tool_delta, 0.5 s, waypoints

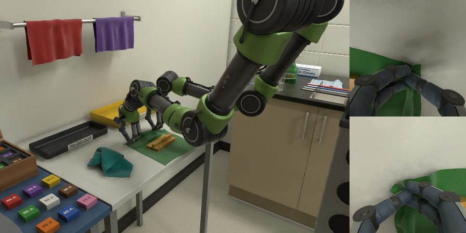R -78 532 1203, 0 100 0, 80 0 -61, 0, tips 0 -2 141, 12 6 144, -12 2 143. L -169 532 1068, 0 100 0, -83 0 55, 0, tips 0 5 141, 12 -5 143, -12 -6 144. Base. Camera 549, 1 37 93, 100 -2 0

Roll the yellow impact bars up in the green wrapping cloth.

R500487501500500500526t500482506i500517502m500521504 L499513500500500500522t500515504i500487503m500487503 B500500500
